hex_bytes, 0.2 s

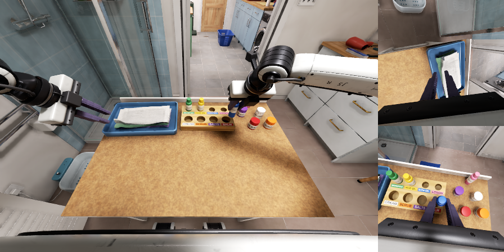R 195 359 408, 0 89 46, 100 0 1, 29. L -315 341 332, 21 88 43, -2 -43 90, 24. Base. Head 0 50. Camera 473, 0 76 64, 100 0 0

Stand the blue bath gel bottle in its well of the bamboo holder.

905742888800800800CC6800800800800800800D02800800800800800
